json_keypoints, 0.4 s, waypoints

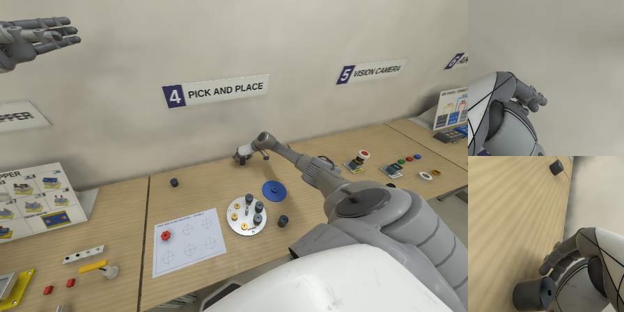R 695 -424 40, 34 -14 -93, 38 93 0, 49, tips 13 18 134, 26 84 135, 7 84 135, -11 44 72. L 695 76 713, -6 -99 9, -100 7 1, 104, tips 9 10 133, 25 -112 135, 7 -113 135, -11 -113 131. Camera 128 -41 760, 61 -35 -71, -49 -87 0
{"right": {"points": [653.8, -407.5, 151.4, 682.0, -456.6, 40.0, 708.1, -392.4, 39.9], "thumb": [13.3, 18.2, 134.0], "index": [25.6, 83.9, 135.2], "middle": [7.1, 83.6, 135.2], "ring": [-10.8, 43.6, 71.8]}, "left": {"points": [702.3, 195.2, 702.0, 632.9, 80.0, 713.6, 756.3, 71.9, 712.1], "thumb": [8.8, 9.9, 133.1], "index": [24.9, -112.5, 134.8], "middle": [6.5, -112.5, 135.3], "ring": [-11.4, -113.2, 131.3]}}

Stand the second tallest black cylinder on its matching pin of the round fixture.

{"right": {"points": [653.3, -407.2, 151.1, 683.3, -452.1, 39.8, 705.8, -396.6, 39.6], "thumb": [14.3, 23.2, 134.0], "index": [25.6, 78.9, 135.2], "middle": [7.1, 78.6, 135.2], "ring": [-10.8, 43.6, 72.0]}, "left": {"points": [702.2, 195.3, 701.9, 632.8, 80.1, 713.5, 756.2, 72.0, 712.2]}}
